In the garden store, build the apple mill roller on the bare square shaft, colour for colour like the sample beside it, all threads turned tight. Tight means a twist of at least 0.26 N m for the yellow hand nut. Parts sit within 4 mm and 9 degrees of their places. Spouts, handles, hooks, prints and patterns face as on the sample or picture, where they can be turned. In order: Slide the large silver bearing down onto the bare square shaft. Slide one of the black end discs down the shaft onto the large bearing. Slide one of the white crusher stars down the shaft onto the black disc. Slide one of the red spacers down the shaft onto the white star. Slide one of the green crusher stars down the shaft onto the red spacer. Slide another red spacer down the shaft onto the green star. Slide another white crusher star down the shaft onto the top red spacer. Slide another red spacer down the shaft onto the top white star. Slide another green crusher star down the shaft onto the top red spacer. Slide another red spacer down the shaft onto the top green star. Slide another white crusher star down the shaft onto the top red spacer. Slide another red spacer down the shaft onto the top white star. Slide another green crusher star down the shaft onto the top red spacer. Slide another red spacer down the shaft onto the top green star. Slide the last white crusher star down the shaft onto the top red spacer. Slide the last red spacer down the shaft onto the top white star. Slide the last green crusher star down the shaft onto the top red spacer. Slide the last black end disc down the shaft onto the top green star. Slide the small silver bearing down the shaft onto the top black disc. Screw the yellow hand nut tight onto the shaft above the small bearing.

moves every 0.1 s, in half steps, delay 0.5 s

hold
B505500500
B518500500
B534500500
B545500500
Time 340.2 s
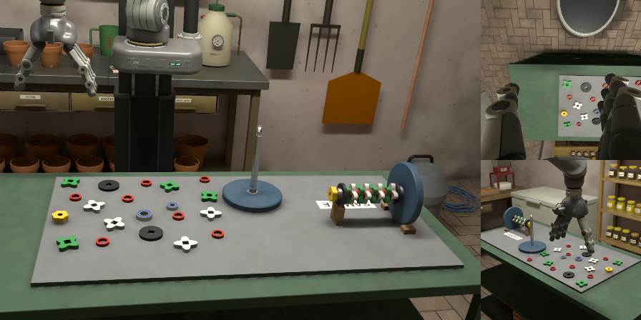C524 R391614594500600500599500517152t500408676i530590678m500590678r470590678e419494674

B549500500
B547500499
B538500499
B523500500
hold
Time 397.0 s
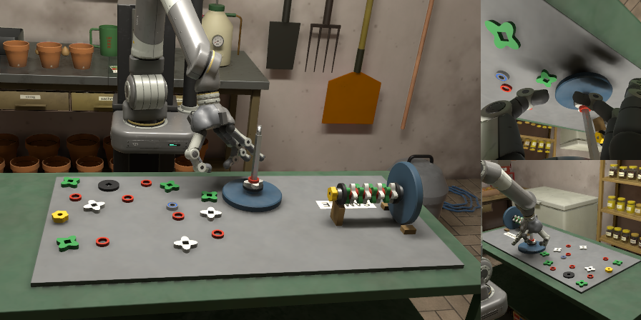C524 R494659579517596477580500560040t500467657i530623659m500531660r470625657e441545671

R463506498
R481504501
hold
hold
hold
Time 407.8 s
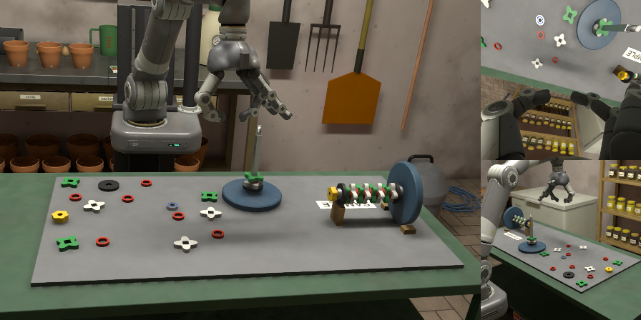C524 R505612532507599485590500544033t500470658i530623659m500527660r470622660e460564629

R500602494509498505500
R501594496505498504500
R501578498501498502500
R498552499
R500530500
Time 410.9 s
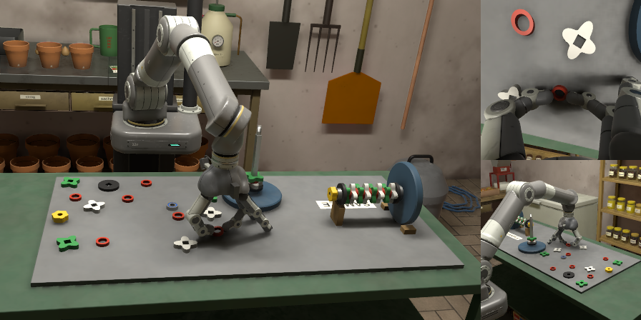C524 R504672525500600500588500548021t500475658i530614666m500520659r470615665e466580613

R520412545m500497500r500497501
R522414548502498501500r500498501e505472539
R522416552i500501499r500498501
R524420559t500503498m500496499
R527430566
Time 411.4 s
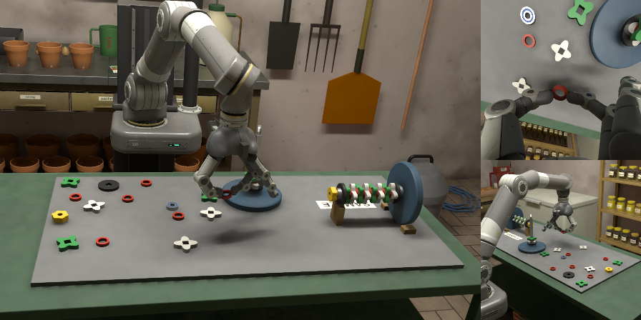C524 R507649533500600499588500548021t500475658i530612667m500520659r470608670e465572621

R531440573i500498501
R535458581502498501500
R536474583i500496502
R532492576i500496502
R526506562i500496502
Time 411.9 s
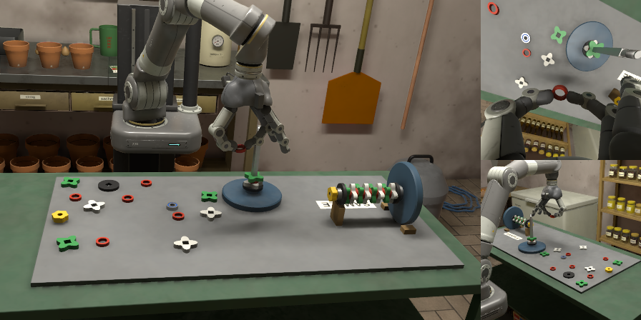C524 R513626547500600499587500549021t500475658i530613667m500520660r470605671e465563633

R516510540
R510508524
R505502512
hold
hold
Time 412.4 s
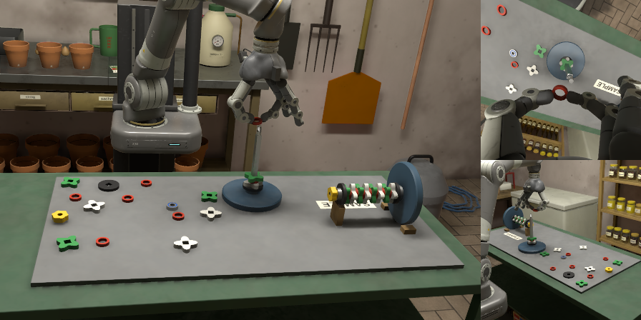C524 R523618570500600500587500549021t500475658i530607670m500520660r470605671e462554648

hold
R502504501493500508500
R502506501487500515500
R504512501490500512500
R500516500
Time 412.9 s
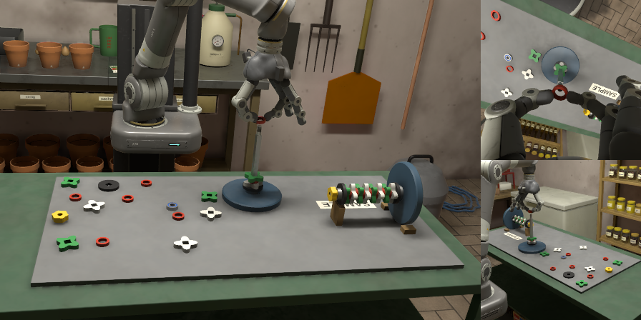C524 R524619574500600500587500549021t500475658i530606670m500520660r470605671e462554650

R498522499
R500526500
R500528500
R498530499498500499500
R498534501485498494500
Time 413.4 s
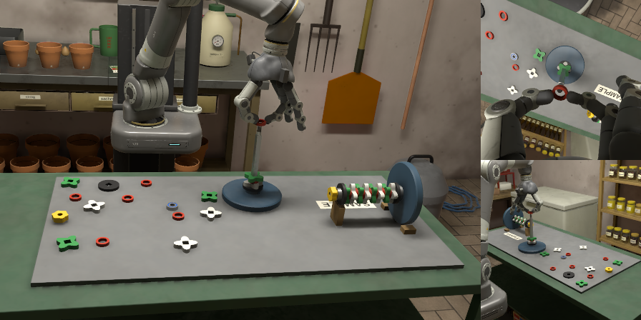C524 R525621574492600494587510549021t500475658i530606670m500520660r470605671e463554651

R499538502473496486500
R497542503468496480500
R497548503468496480500
R499550504468496480500
R497550503468496480500
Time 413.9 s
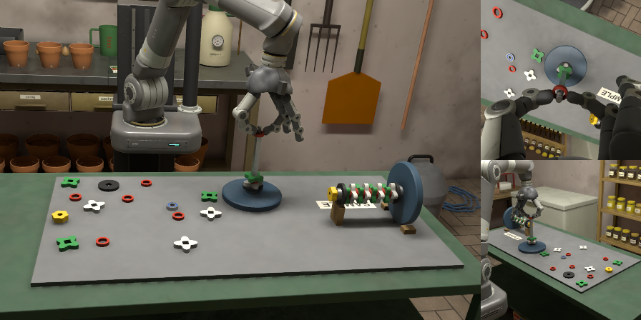C524 R525630573494599490587510549021t500475658i530606670m500520660r470605671e462553653

R498546501468496482500
R498544501470496483500
R499542504481498488500
R499538504
R500530500
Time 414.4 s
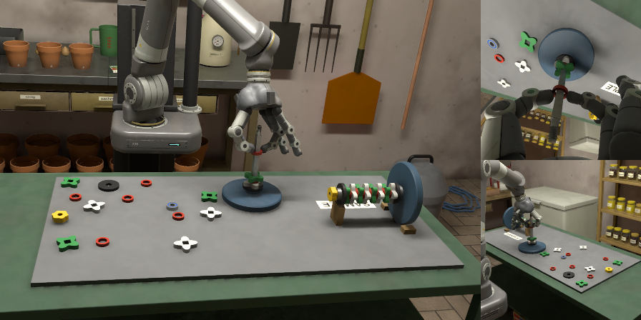C524 R525644573511591461587510549021t500475658i530606670m500520660r470605671e451547666

R500520500t500502499m500497499
R500508500t500501500m500499500
R500504500t500499500m500501500
Rt500498500m500502500
Rt500496500m500504500
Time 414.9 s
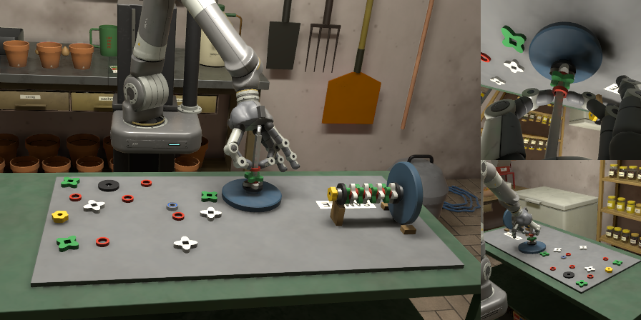C524 R525654573519584449587510549021t500475658i530606670m500520660r470605671e449547668

Rt500495500i500501499m500506500r500501499
Rt500497500i500510494r500510493
Ri500512492r500514490
Ri500512491r500513491
Ri500509493r500509493
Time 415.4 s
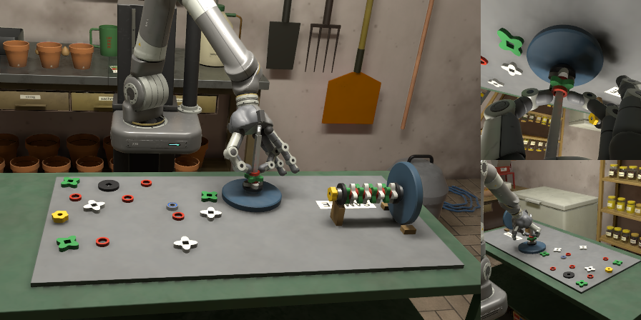C524 R525655573519584449587510549024t500474658i530606670m500521661r470605671e450547667

Ri500507495m500500499r500507495
Rr500505496
Ri500501499
Ri500501499
Rr500502498
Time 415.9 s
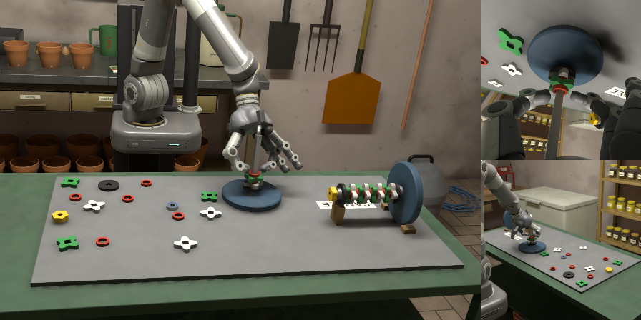C524 R525655573519584449587510549033t500470658i530620661m500527661r470619661e450547667

R498498501t500497500i500503497m500504500
R495492503
R489484509t500497500
R472482525
R453486540
R432492547
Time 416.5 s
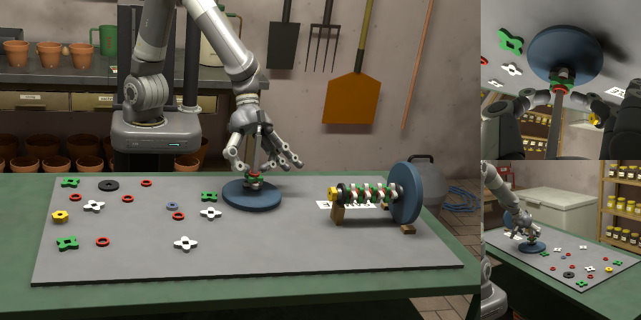C524 R525655573519584449587510549033t500470658i530623659m500527660r470622660e450547667

R417498543
R405504518
R398508491504504501500
R402512472512514503500
R405512462517522505500
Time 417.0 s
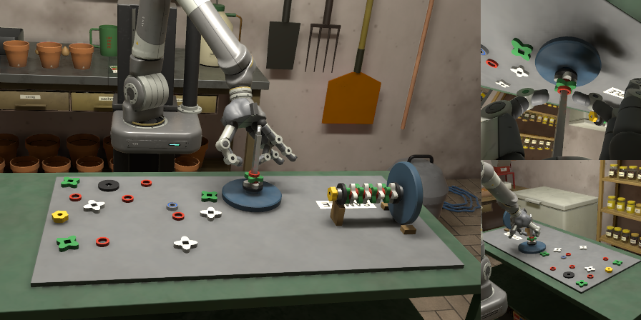C524 R518652579519583448587510549039t500468658i530622659m500530660r470622659e443545674

R409512455521528506500
R410512451523530507500
R411512447524530505500
R412512443524530505500
R410514443524530503500
